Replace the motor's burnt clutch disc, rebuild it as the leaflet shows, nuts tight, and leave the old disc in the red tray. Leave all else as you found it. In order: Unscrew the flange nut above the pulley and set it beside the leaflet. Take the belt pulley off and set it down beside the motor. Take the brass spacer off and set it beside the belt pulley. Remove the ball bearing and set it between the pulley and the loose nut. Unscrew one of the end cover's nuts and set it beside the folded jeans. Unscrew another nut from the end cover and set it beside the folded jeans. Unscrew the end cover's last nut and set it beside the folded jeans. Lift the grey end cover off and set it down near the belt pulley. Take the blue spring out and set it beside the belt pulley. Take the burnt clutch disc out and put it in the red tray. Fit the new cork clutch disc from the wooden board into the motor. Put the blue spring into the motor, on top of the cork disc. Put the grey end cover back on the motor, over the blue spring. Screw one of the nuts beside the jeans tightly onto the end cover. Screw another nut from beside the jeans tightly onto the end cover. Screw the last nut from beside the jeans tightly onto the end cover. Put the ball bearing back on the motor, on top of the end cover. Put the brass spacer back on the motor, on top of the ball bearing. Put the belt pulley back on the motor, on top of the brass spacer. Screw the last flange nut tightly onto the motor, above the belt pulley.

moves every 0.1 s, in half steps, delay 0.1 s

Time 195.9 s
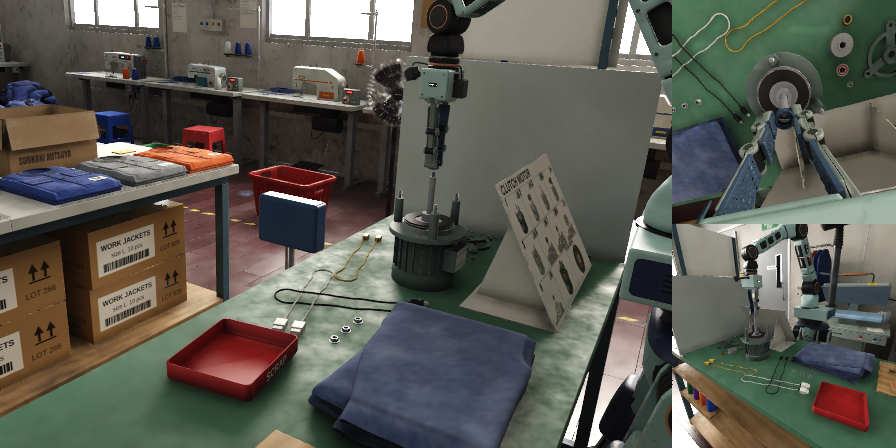C518 R555559563500600500552500586023e609453503

R481520591
R482544589
R483558585
R485572573
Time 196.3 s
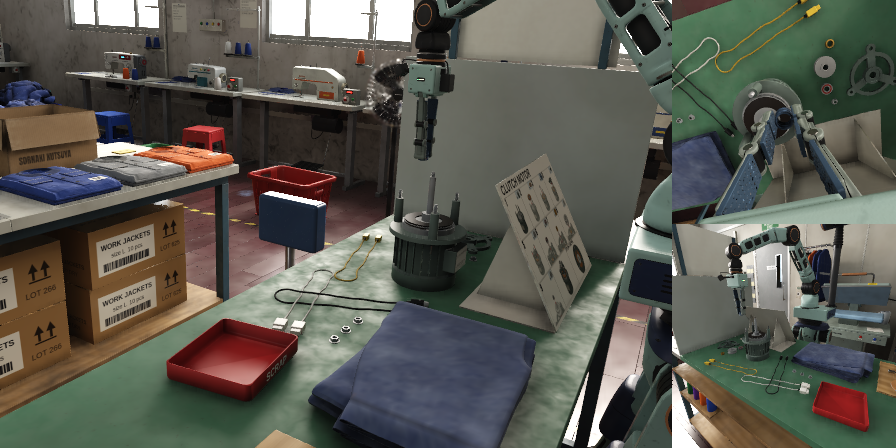C518 R552561581501600499552501586023e602462516

R487582560
R489590546
R492596536
R493600528
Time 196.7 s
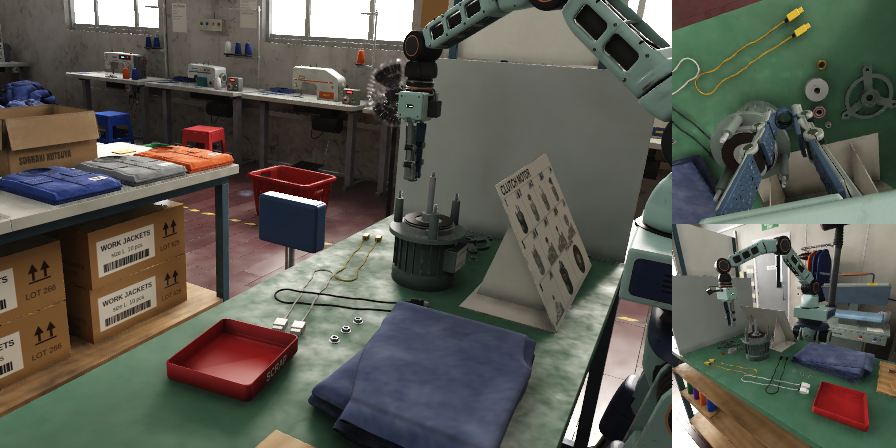C518 R549578595501600499552501586023e595476528

R494602526
R494602526
R495600524
R497600521
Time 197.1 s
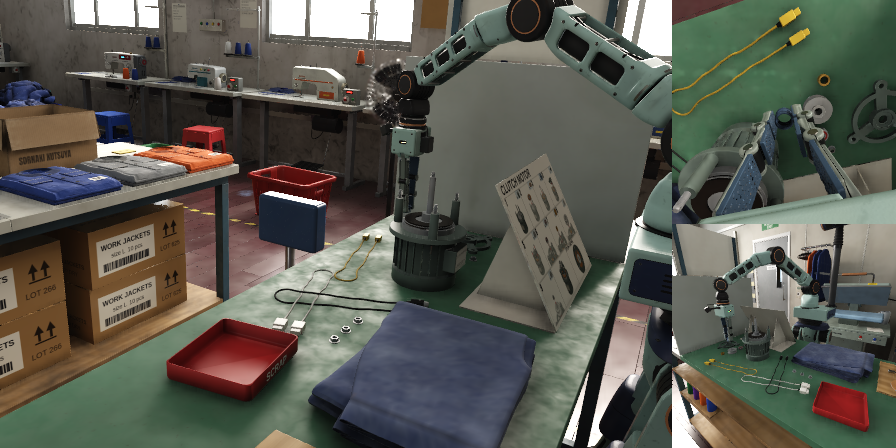C518 R548599601501600499551500586023e591489535

R496594518
R497578512
R498554504
R500534500
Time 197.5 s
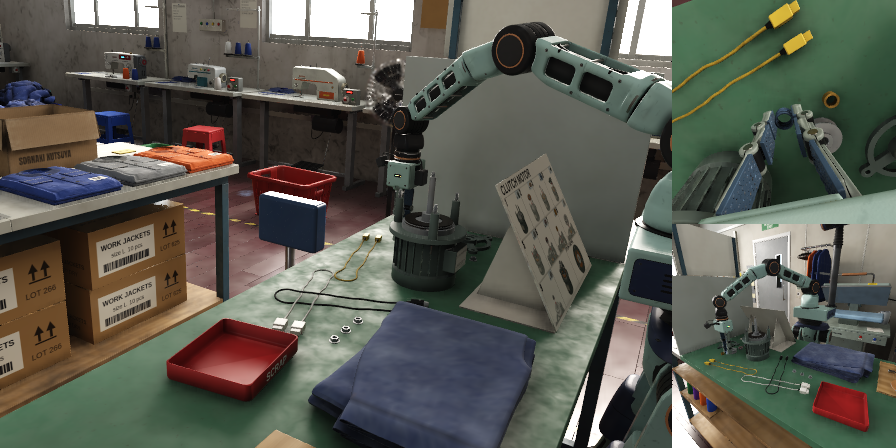C518 R547619604501600499551500586023e588504541

R501522498
R500512500
hold
hold
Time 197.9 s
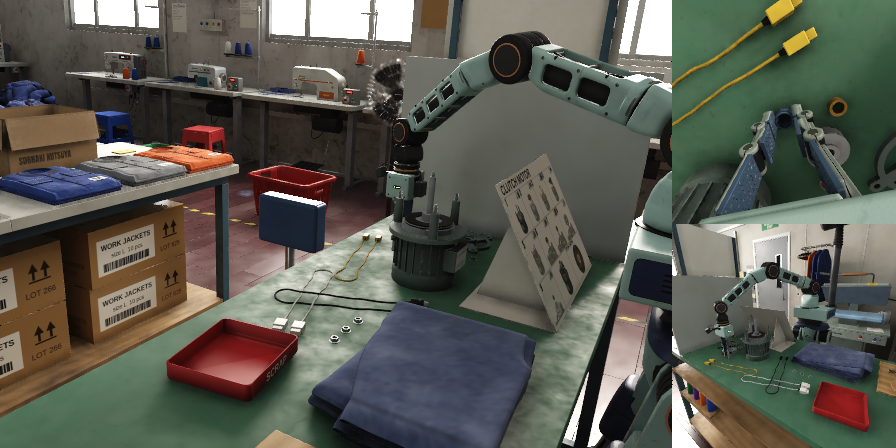C518 R547624604500600500551500586023e588507542

R500500500500500500513
hold
hold
R500500500
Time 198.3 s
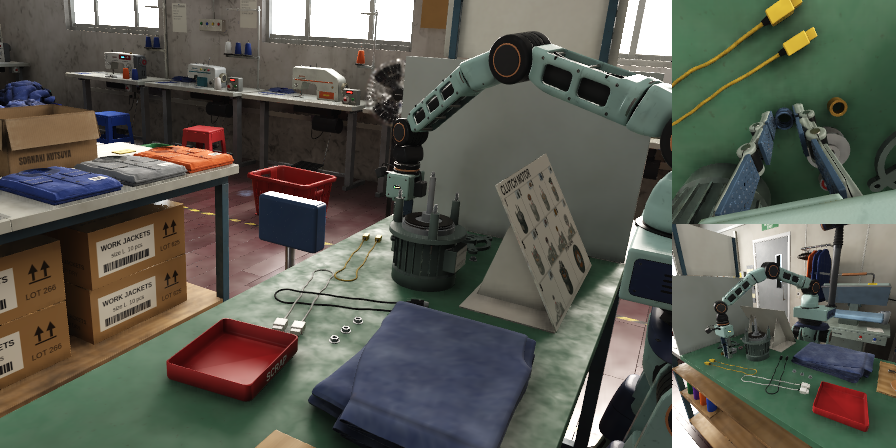C518 R547624604500600500551500586032e588507542

R500482500e495488491
R501452498500502500500
R500422496502504501508
R503404488503506504500
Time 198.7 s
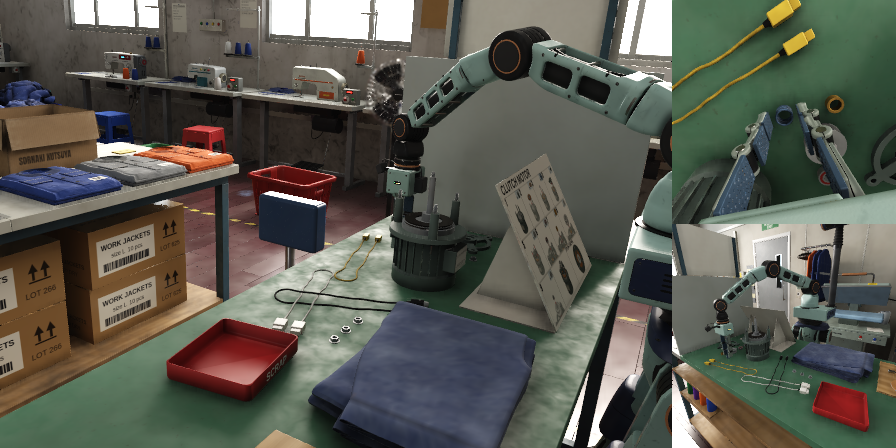C518 R547620604500600500552500585036e587503541

R504396482501506503500
R503394479501506503500
R504394478501506503500
R504394478501506503500
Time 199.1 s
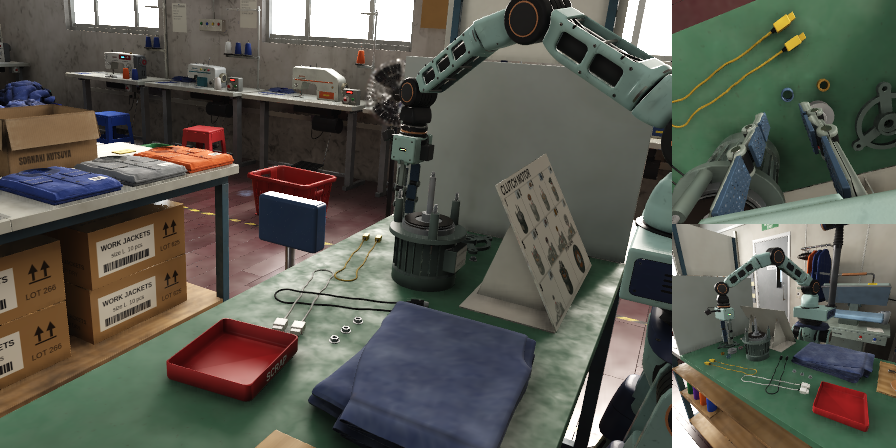C518 R548598601497600502556500583044e591486534

R506396474501508503500
R507400468501508503500
R510406452503506504500
R513416435503506504500
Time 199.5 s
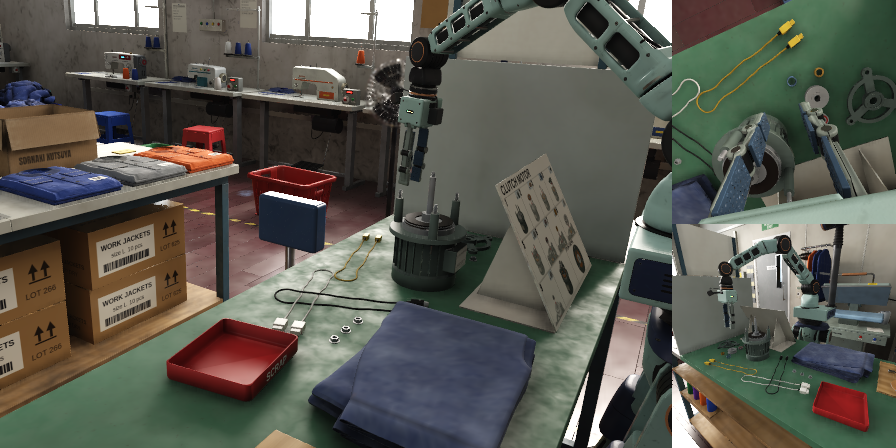C518 R549575595494600504560500580044e597471524

R515432423501506503500
R517444415502508501500
R518458407502508501500
R520472399501506503500
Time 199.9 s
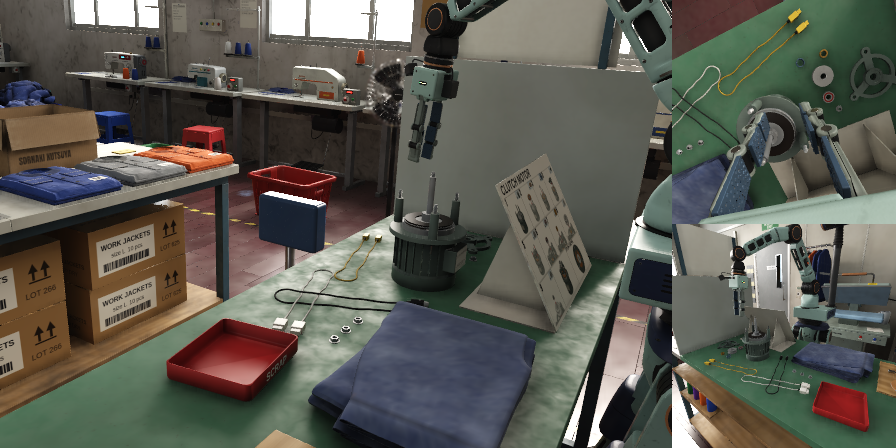C518 R552560579492599507564500577044e607456509

R517498415501506503500
R510526447499506502500
R504534478500504500500
R501520494
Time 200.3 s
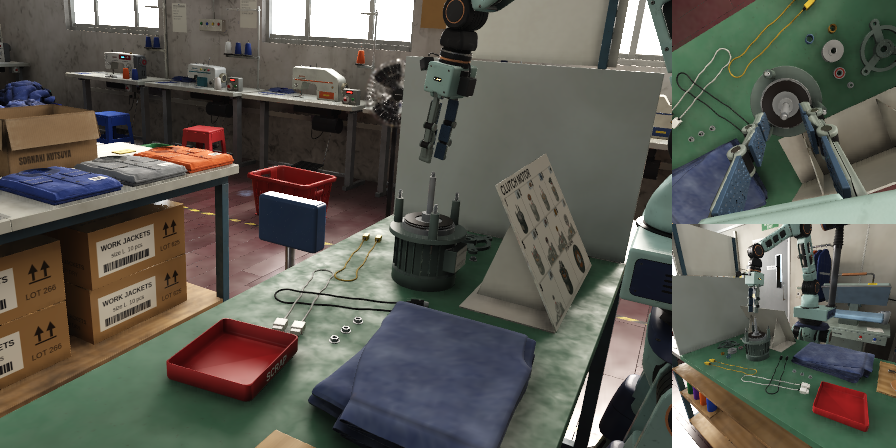C518 R555558562490599510568500573044e615449497

hold
hold
hold
R500530500
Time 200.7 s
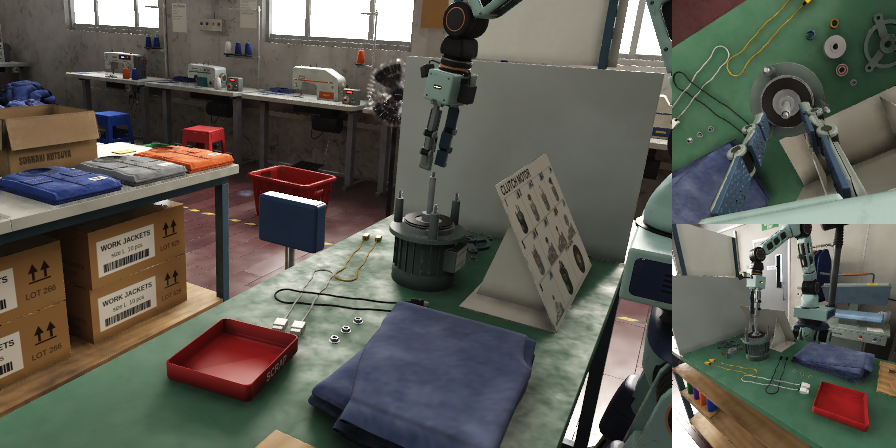C518 R555561561490599510568500573044e615449497

R500562500
R500580500
R499582502
R500578500
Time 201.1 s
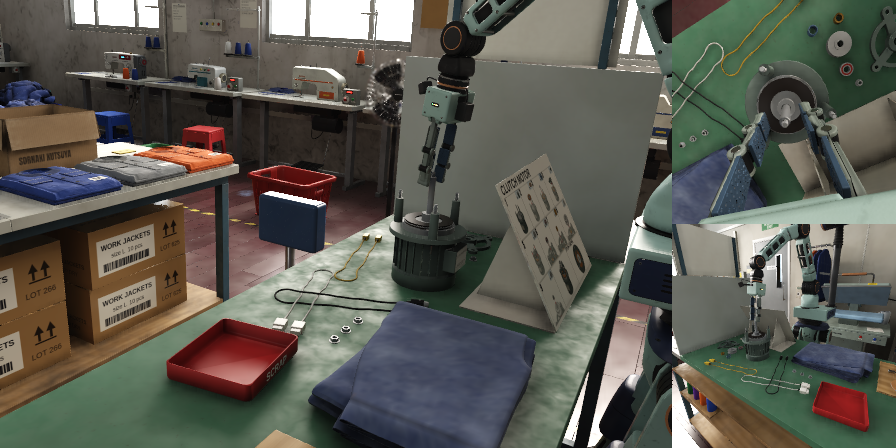C518 R555572561490599510568500573044e610451500

R500570500
R500552500
R500532500
R501514498
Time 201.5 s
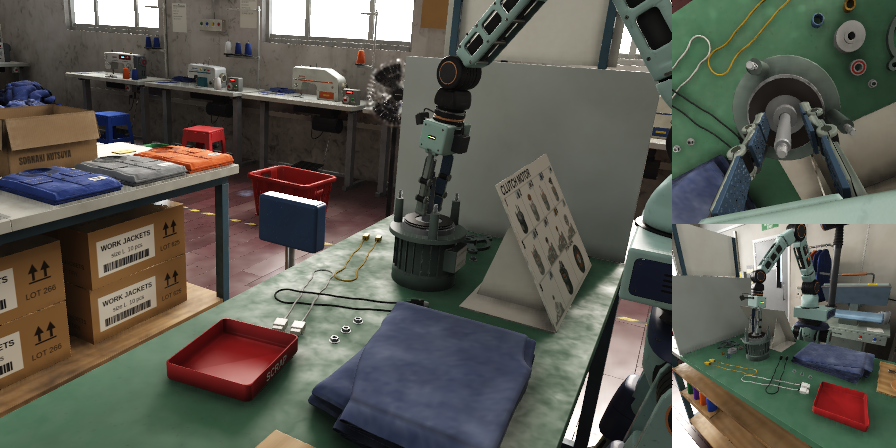C518 R555587561490599510568500573044e604456506

hold
hold
R500498500500500500460
R500500500500500500460
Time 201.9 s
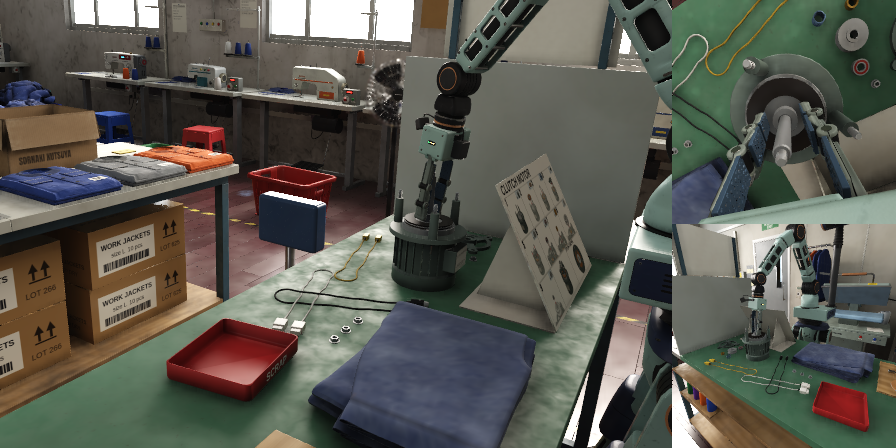C518 R556588561490599510568500573044e603457506

R500500500500500500460
R500500500500500500465
hold
hold
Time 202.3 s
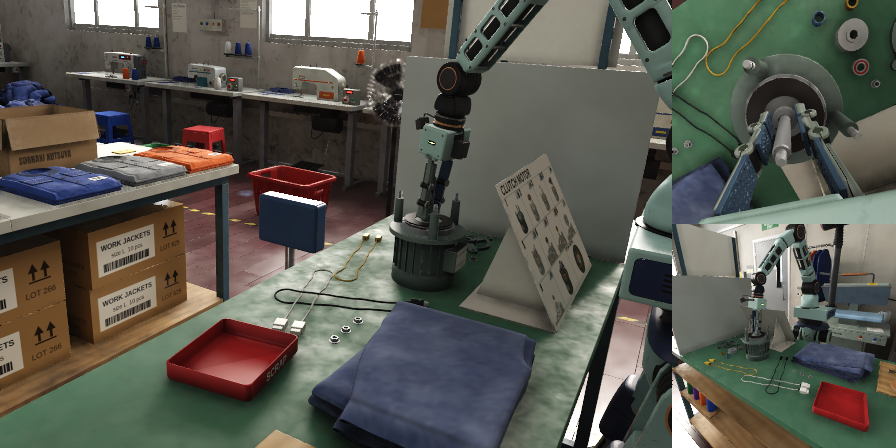C518 R556588561490599510569500573031e603457506

hold
hold
R500476500
R500450500
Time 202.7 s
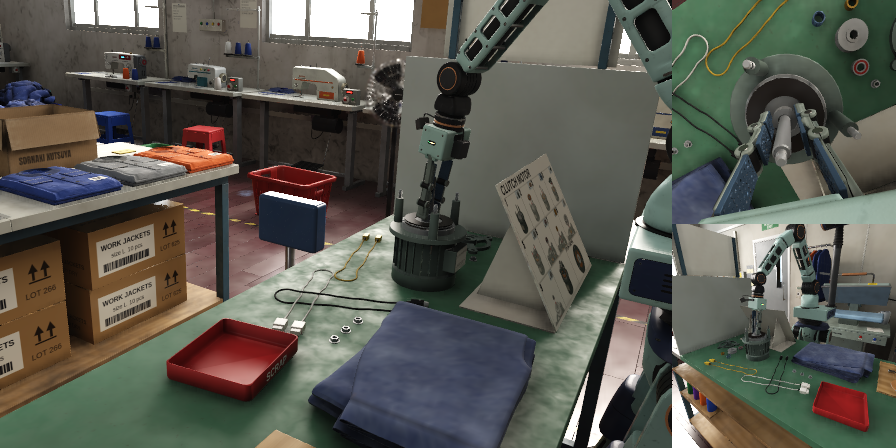C518 R556588561490599510569500573030e603457506

R500432500
R500428500
R500426500
R500428500
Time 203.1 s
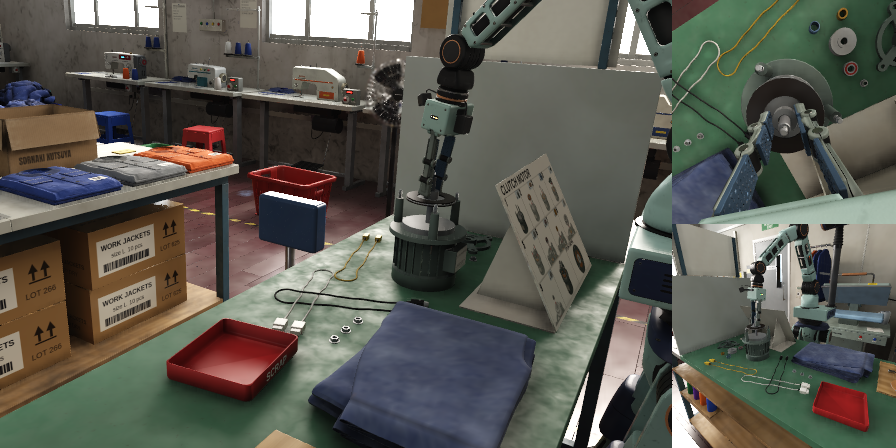C518 R555574561490599510568500573030e609452502

R500428500
R497430496500498500500
R480438477500492500500
R458454453500486500500
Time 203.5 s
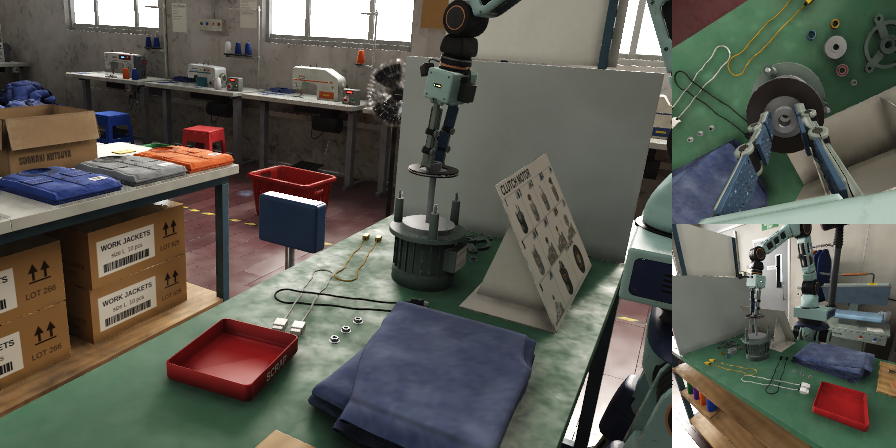C518 R555558560490599510567500574030e615449497

R440480436500482500500
R432504425500482500500
R429522421500484500500
R429530421500484500500
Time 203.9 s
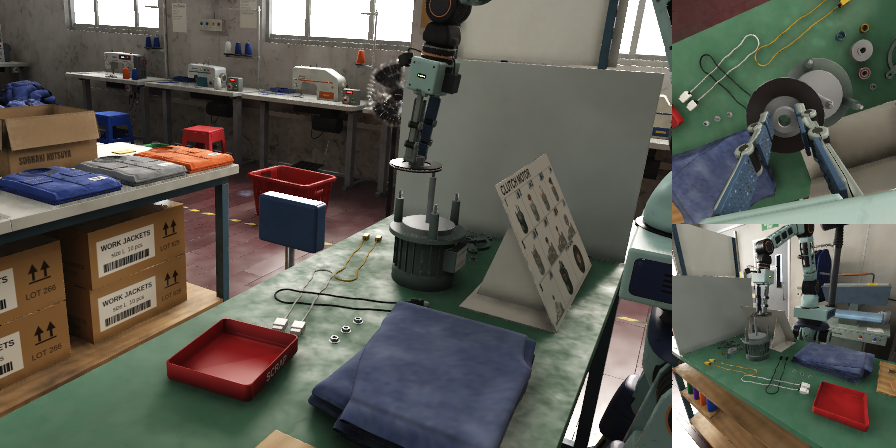C518 R542556546489599508558500582030e614448493

R430536424499482502500
R434538426499482502500
R433540423499484502500
R433540423500484500500
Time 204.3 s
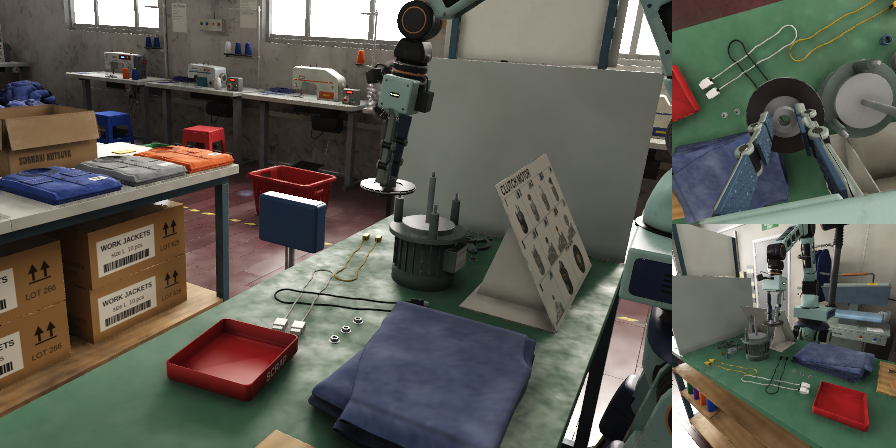C518 R527564530488599507547500588030e606451491

R432540425500484500500e447528481
R434540426499484502500
R433540423499484502500
R434540424499484502500
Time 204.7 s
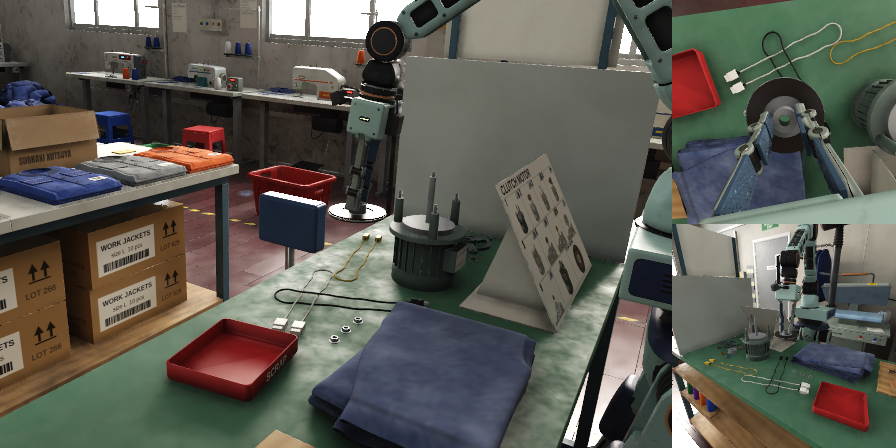C518 R512573513488599505536500593030e594457488

R434540426499484502500
R432540425499482502500
R432538425499482502500
R434538426499484502500
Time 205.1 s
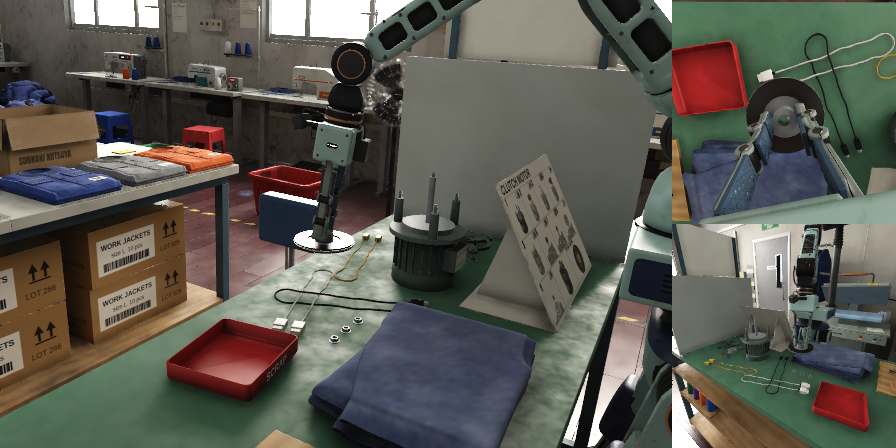C518 R497582497487599503523500597030e582466484

R434540424499484502500
R433540423501484503500
R432540425501484503500
R434540426499484502500
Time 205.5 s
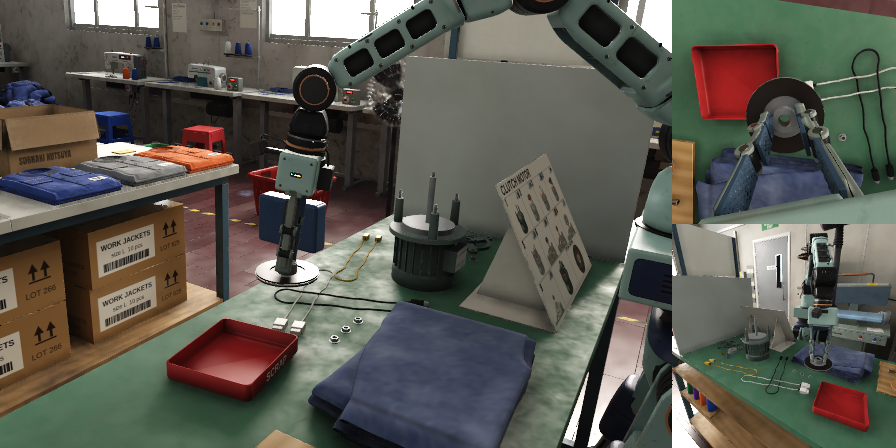C518 R482591480487599502512500599030e571479478

R434544426499484502500
R437546432499484502500
R457548455499486502500
R479548479499488502500
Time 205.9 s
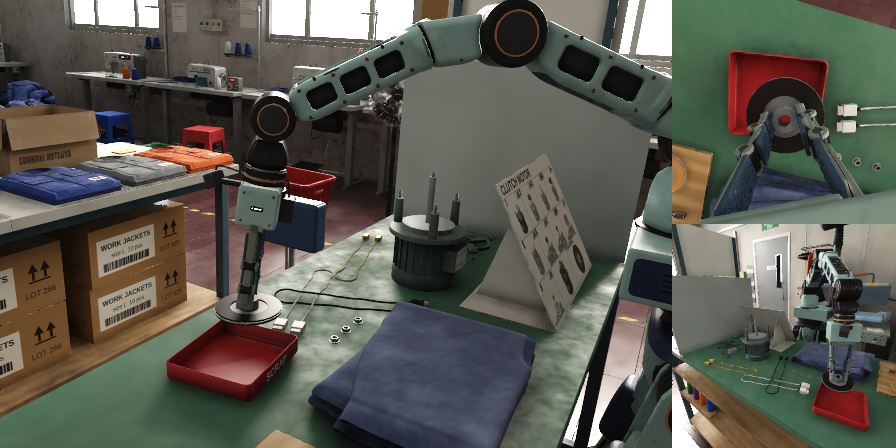C518 R469601465487599500500500600030e561497472

R492530494
R498508499
hold
hold
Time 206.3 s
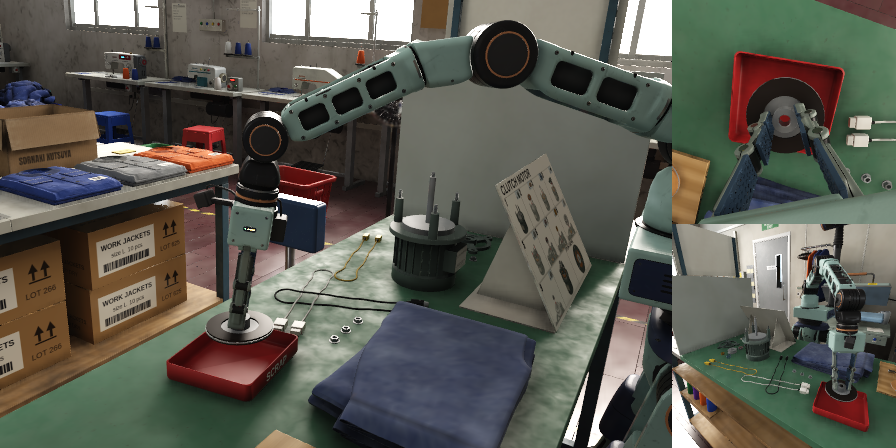C518 R467607464486599499496500600030e558505471

R501518498
R500538496
R498548495
R498542499
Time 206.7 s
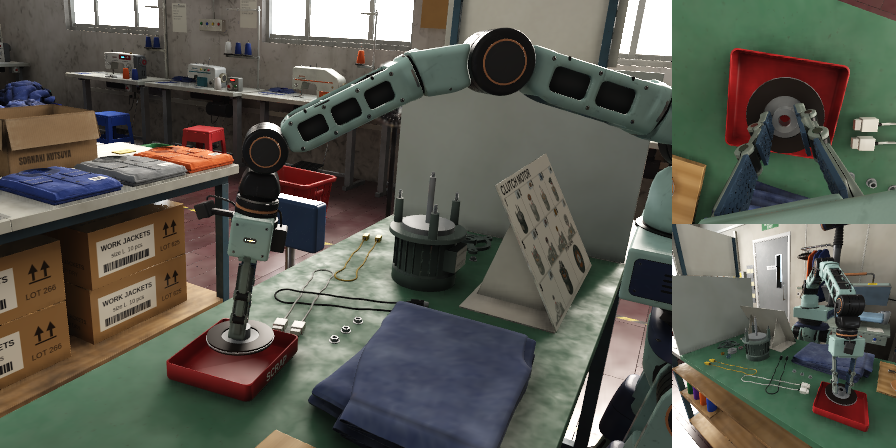C518 R467612463486599499496500600030e558507470

R502540501
R500534500
R500526500
R500516500
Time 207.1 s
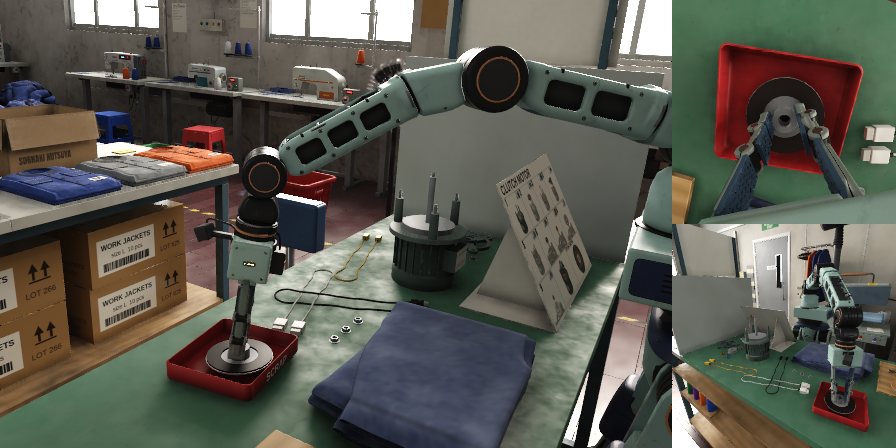C518 R467621463486599499496500600030e556513470

hold
hold
R500506500500500500513
hold
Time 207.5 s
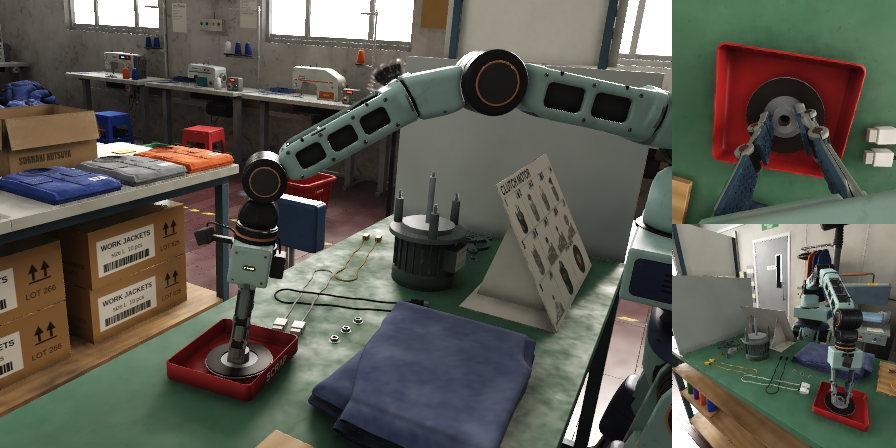C518 R467622463486599499496500600031e556514470

hold
R500498500
R500494500
R500468500500498500500
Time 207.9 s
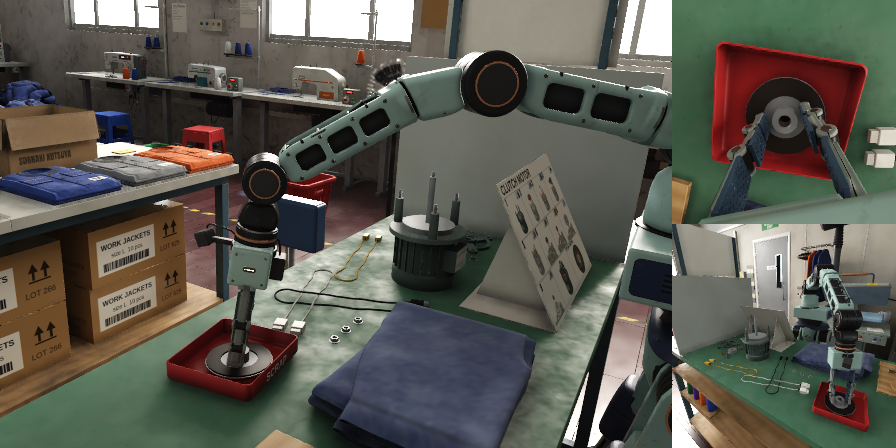C518 R467622463486599499496500600044e556514470

R503442495500496500500
R509432471500490500503
R516444443500486500500
R521466419502486501500
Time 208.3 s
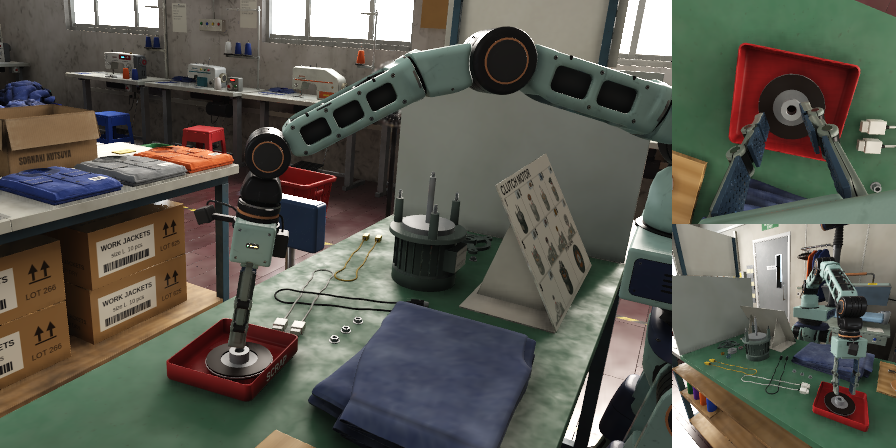C518 R468611459486599498490501600047e558507470

R525486406502486501500
R528496400500486500500
R527496398500486500500
R527494398499486502500
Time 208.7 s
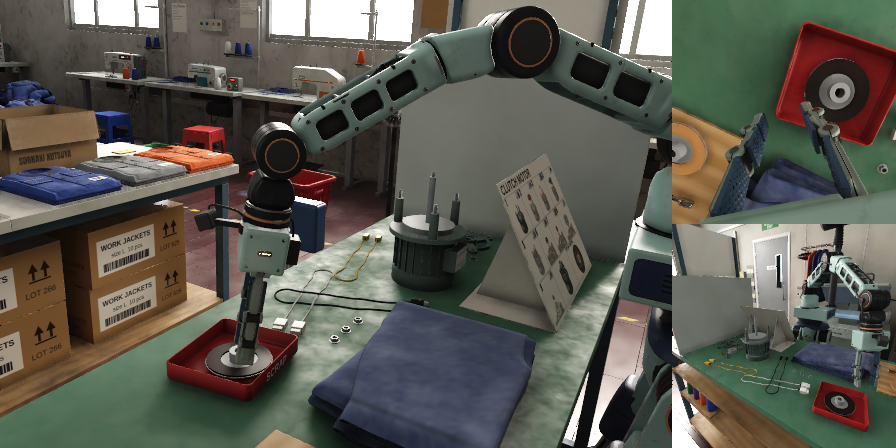C518 R473607439485599497480500598047e561500461

R528496400499486502500
R529496398498486499500
R528496400498486499500
R527498398499486502500
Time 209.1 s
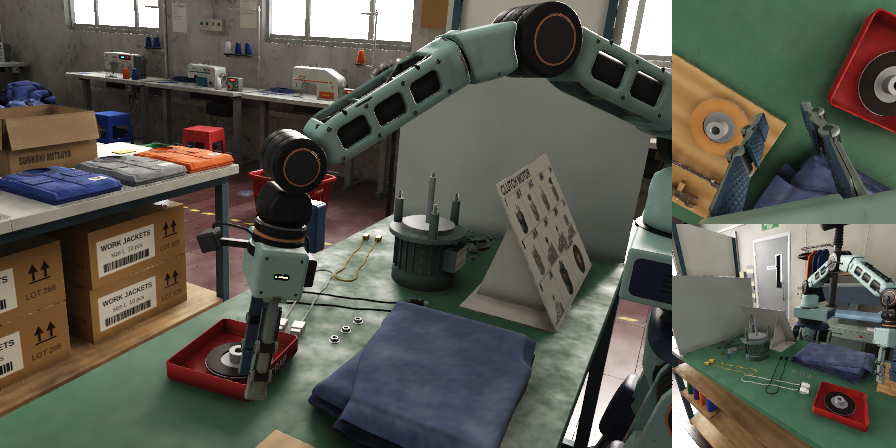C518 R479606416485599495470500595047e564499450

R526498399499486502500
R526500399499486502500
R525504407499486502500
R520524436500488500500
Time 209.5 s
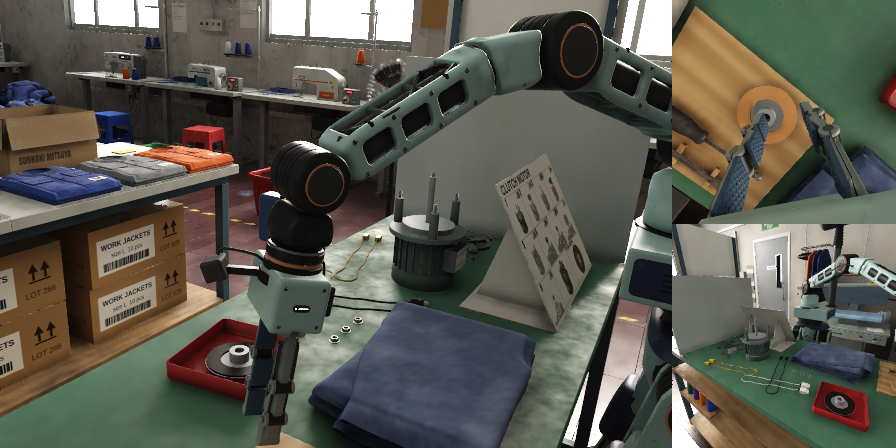C518 R485606395484599493460500592047e567502440

R509536467500490500500
R502530487
R499510497497498501500
hold
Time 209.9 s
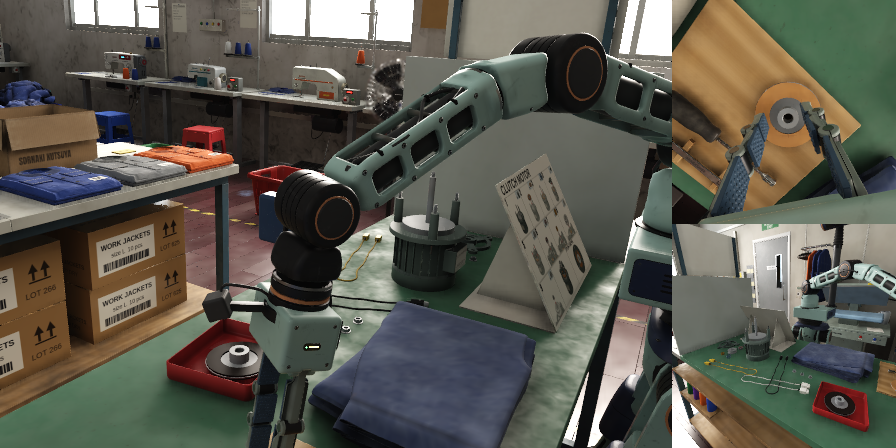C518 R487612388485599493454499589047e567509435

hold
R504522506
R506544510
R503546508
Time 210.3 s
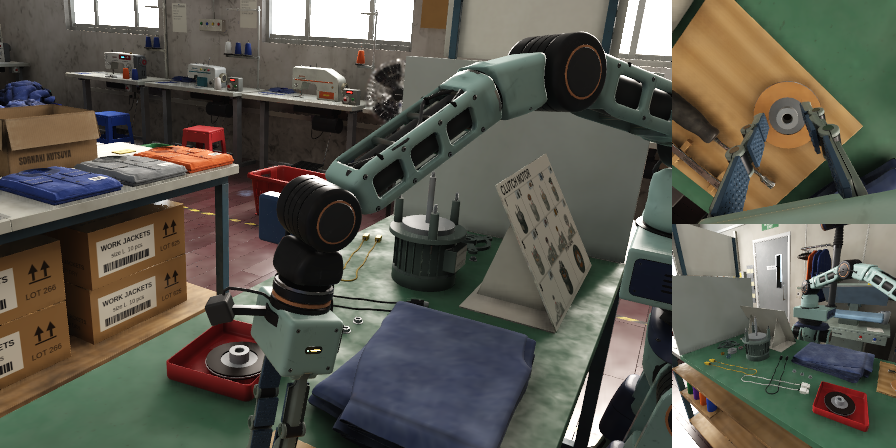C518 R488615389485599492454500589047e567508436

R499530502
R500514500
R500504500
hold
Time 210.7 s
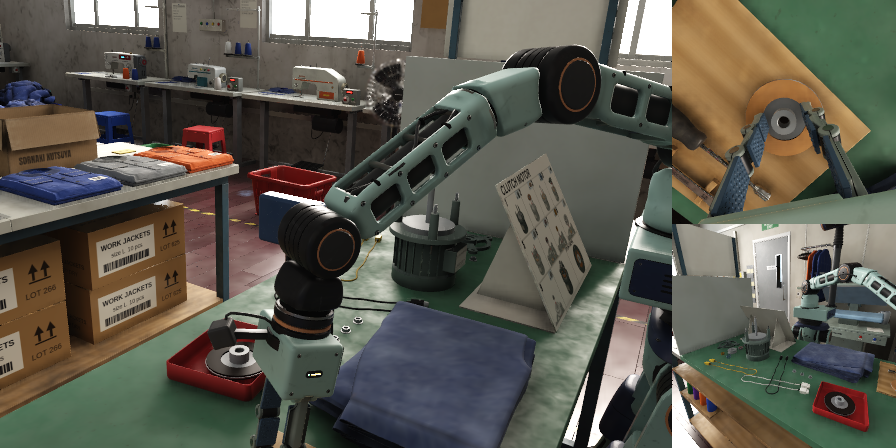C518 R488620389485598492454500589047e566512435

R500500500500500500460
R500500500500500500460
R500500500500500500460
R500500500500500500462
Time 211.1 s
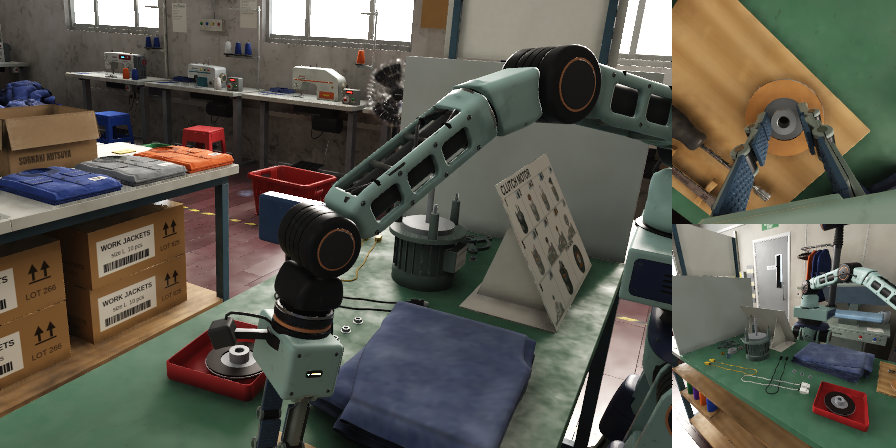C518 R488620389485598492454500589032e566512435

hold
hold
hold
hold
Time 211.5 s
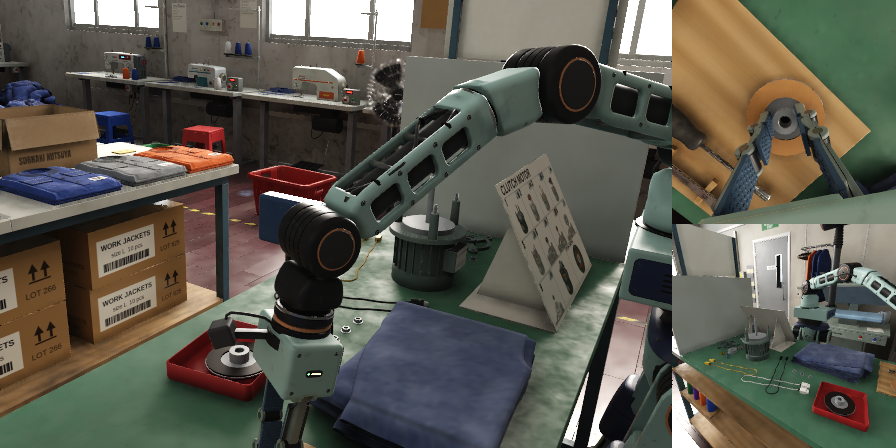C518 R488620389485598492454500589030e566512435

R500466500500502500500
R502432505500506500500
R510412525500512500500
R520420550500518500500
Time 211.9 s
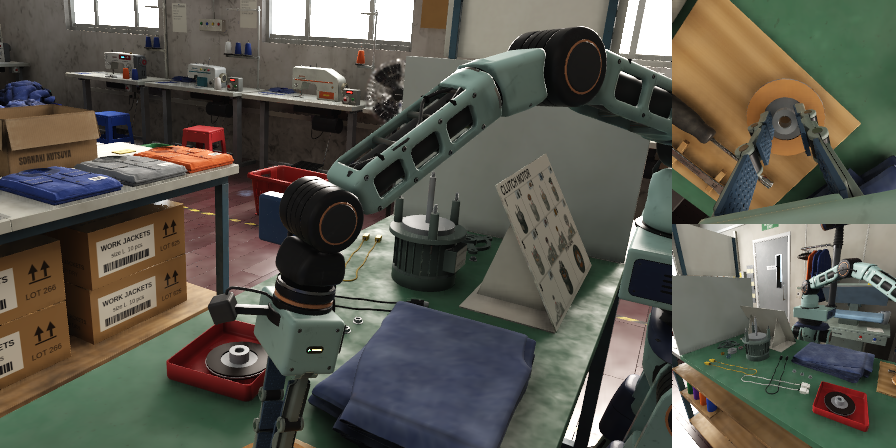C518 R488611390484598492457500590030e567507436

R529440574500520500500
R535456592501520498500
R540466601501520498500
R540466601501520498500
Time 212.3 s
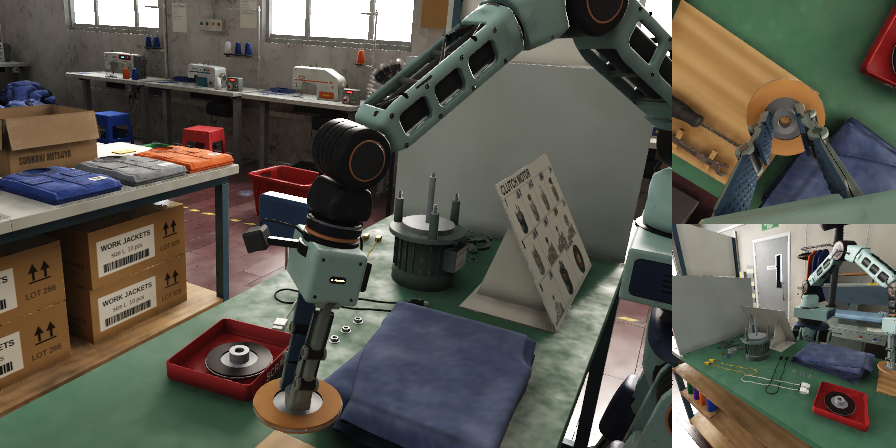C518 R495599407483598494471500596030e573486444

R539466599501518498500
R537466598501520498500
R539468599501520498500
R541466600501520498500
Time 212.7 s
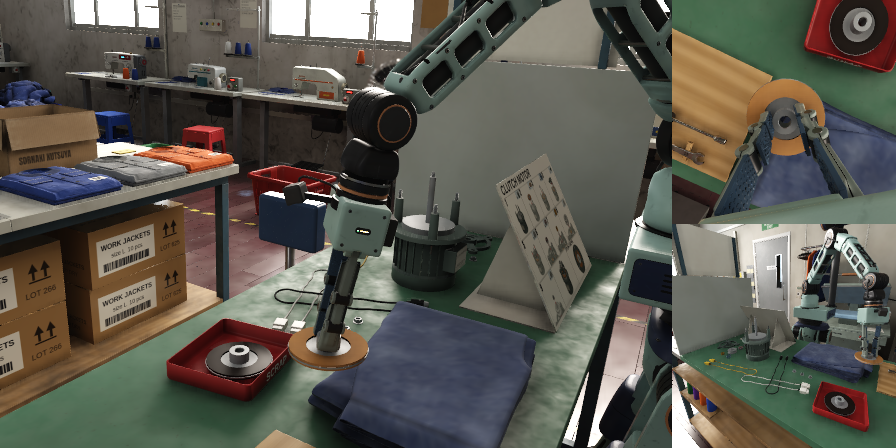C518 R503592429482598497486501599030e581471454

R538466601501518498500
R537466602502520496500
R538468601501520498500
R539468599501520498500
